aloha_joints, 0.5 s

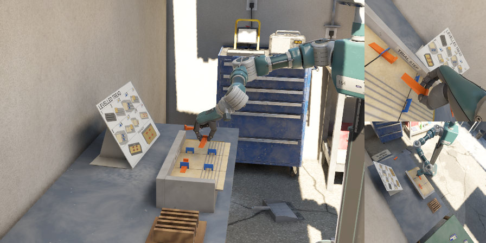R joints 73 39 -85 84 -144 98 -93, 624 -272 152, -13 -23 -96, 67 -74 9, 14, tips 15 29 124, 23 59 125, 6 57 126, -10 43 56, -22 42 51. Torso joints 755. Base. Camera 1738 1068 809, -57 -76 -32, -80 60 1
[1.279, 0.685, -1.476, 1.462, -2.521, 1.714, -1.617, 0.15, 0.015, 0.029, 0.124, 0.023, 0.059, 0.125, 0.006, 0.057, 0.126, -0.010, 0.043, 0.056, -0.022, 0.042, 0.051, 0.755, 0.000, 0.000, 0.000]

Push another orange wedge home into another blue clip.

[1.324, 0.447, -1.648, 1.263, -2.411, 1.732, -1.396, 0.00, 0.017, 0.051, 0.117, 0.021, 0.048, 0.121, 0.005, 0.046, 0.120, -0.011, 0.042, 0.056, -0.021, 0.042, 0.051, 0.754, 0.000, 0.000, 0.000]
